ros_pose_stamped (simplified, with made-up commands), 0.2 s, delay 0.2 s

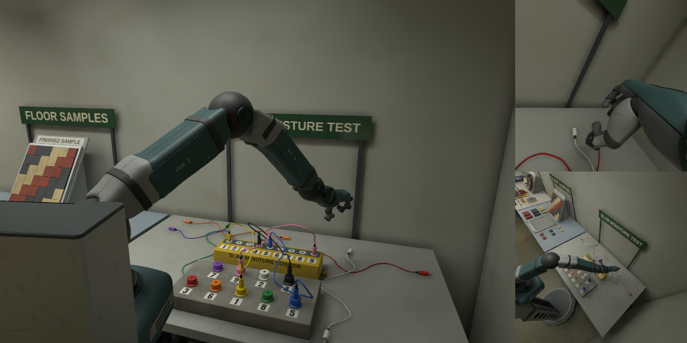R 646 -491 179, 43 -13 -89, 50 -79 36, 20, tips 17 22 106, 17 72 107, 7 43 74. Base. Camera -420 -315 597, 96 9 -25, 9 -100 0
pose: {position: {x: 0.6457, y: -0.4905, z: 0.1785}, orientation: {x: 0.926, y: 0.300, z: 0.189, w: 0.132}}
gripper: {position: 0.0204}
thumb: {thumb_x: 0.0172, thumb_y: 0.0221, thumb_z: 0.1063}
index: {index_x: 0.0170, index_y: 0.0719, index_z: 0.1073}
middle: {middle_x: 0.0066, middle_y: 0.0431, middle_z: 0.0737}
base: {forward: 0.0000, left: 0.0000, turn_left: 0.000}

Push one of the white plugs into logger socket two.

pose: {position: {x: 0.6627, y: -0.5329, z: 0.1247}, orientation: {x: 0.930, y: 0.115, z: 0.345, w: 0.058}}
gripper: {position: 0.0201}
thumb: {thumb_x: 0.0172, thumb_y: 0.0219, thumb_z: 0.1063}
middle: {middle_x: 0.0066, middle_y: 0.0432, middle_z: 0.0738}
